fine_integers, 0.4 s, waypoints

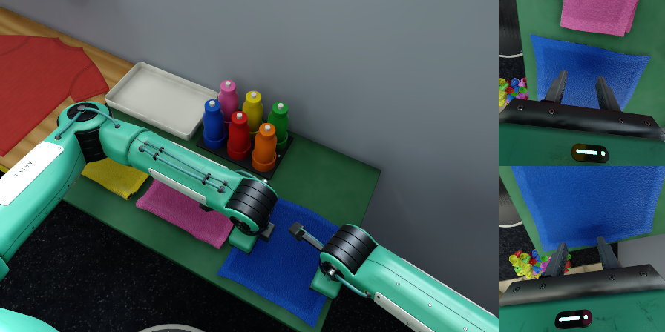R 471 -220 81, 7 1 -100, 100 0 7, 48. L 475 -46 84, 9 -1 -100, 100 0 9, 47. Base. Camera 221 -141 841, 47 21 -86, 46 -89 4
47097,-22029,8107,21968,21881,937,4773,47472,-4628,8351,21787,21708,886,4749,0,0,0

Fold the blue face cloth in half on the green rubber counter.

50486,-21981,4024,22330,22225,146,4747,51162,-4487,4320,22188,22101,26,4749,-3,8,-1
